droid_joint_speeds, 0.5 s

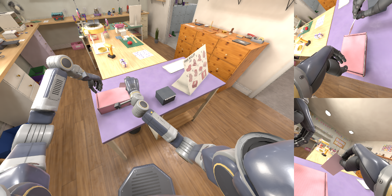R joints 1 25 -43 92 -49 -38 65, 612 36 1008, 79 21 -57, 58 3 82, 0, tips 16 46 122, 20 55 125, 7 54 125, -12 46 119, -27 52 109. L joints 33 67 -46 67 59 -91 -20, 605 227 983, -13 9 -99, -78 61 16, 13, tips 15 -33 124, 21 -60 125, 4 -62 125, -12 -62 122, -27 -64 109. Torso joints 569. Base. Head -10 49. Camera 111 -12 1427, 64 -11 -76, -17 -99 0

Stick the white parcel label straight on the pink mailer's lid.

[-0.62, 0.53, 0.06, -0.65, -0.09, -0.44, 0.46, 1.00, 0.000, 0.000, 0.000, 0.000, 0.000, 0.000, 0.000, 0.000, 0.000, 0.000, 0.000, 0.000, 0.000, 0.000, 0.000, -0.19, 0.18, -0.01, -0.40, -0.03, 0.00, -0.04, 0.98, 0.002, -0.007, 0.000, 0.000, 0.005, 0.001, 0.000, 0.005, 0.000, 0.000, 0.004, 0.000, -0.001, 0.004, 0.000, 0.001, 0.000, 0.000, 0.000, 0.00, 0.00]
